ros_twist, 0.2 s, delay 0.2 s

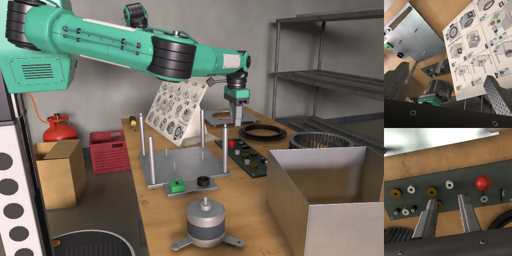R 672 -221 136, -1 0 -100, 0 100 0, 31. L 438 107 343, 22 -42 -88, 73 67 -14, 110. Base. Camera 251 -1157 439, 26 92 -30, 96 -28 -3

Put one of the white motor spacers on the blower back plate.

right_twist: {linear: {x: -0.002, y: -0.002, z: -0.108}, angular: {x: 0.00, y: 0.00, z: 0.00}}
right_gripper: {position: 0.031}
left_twist: {linear: {x: -0.002, y: -0.001, z: 0.001}, angular: {x: 0.00, y: 0.00, z: 0.00}}
left_gripper: {position: 0.110}
cmd_vel: {linear: {x: 0.000, y: 0.000}, angular: {z: 0.00}}
